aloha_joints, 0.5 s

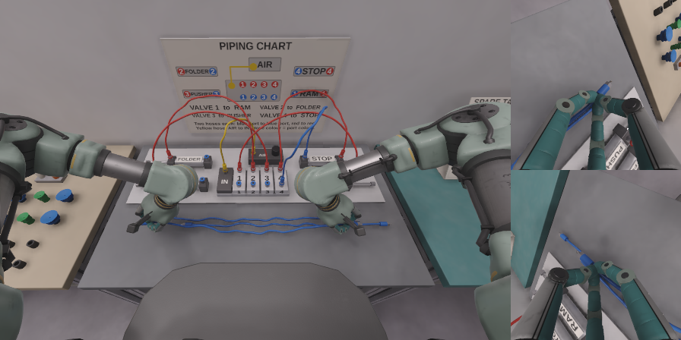R joints 87 28 -125 116 109 -114 41, 389 -265 80, 1 -55 -83, 0 83 -55, 0, tips 0 -5 142, 7 1 148, -7 0 147. L joints 86 36 -124 116 104 -114 35, 397 308 80, 1 56 -83, 2 83 56, 0, tips 0 6 144, 8 -1 148, -7 -1 148. Torso joints 459. Base. Head 0 50. Camera 104 0 670, 64 0 -77, 0 -100 0
[1.509, 0.623, -2.166, 2.032, 1.822, -1.994, 0.602, 0.00, 0.000, 0.006, 0.144, 0.008, -0.001, 0.148, -0.007, -0.001, 0.148, 1.520, 0.496, -2.180, 2.027, 1.896, -1.984, 0.716, 0.00, 0.000, -0.005, 0.142, 0.007, 0.001, 0.148, -0.007, 0.000, 0.147, 0.459, 0.000, 0.000, 0.000, 0.000, 0.874]

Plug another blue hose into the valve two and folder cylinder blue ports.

[1.552, 0.831, -2.039, 2.151, 1.764, -1.864, 0.505, 0.15, 0.000, -0.009, 0.135, -0.021, 0.012, 0.126, 0.022, 0.013, 0.126, 1.557, 0.706, -2.045, 2.167, 1.814, -1.859, 0.646, 0.29, 0.000, 0.016, 0.128, -0.031, -0.018, 0.111, 0.030, -0.017, 0.113, 0.459, 0.000, 0.000, 0.000, -0.001, 0.873]
